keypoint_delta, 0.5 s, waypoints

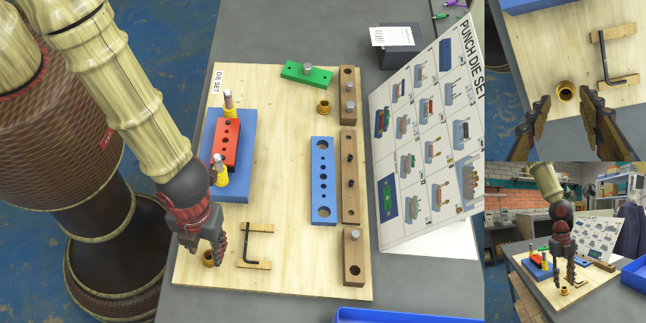R -121 836 330, 0 100 0, 96 0 -27, 44. Base. Camera 1774, -5 84 54, 100 5 0

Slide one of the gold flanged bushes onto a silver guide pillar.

R501520503500501499500501499 B500500500
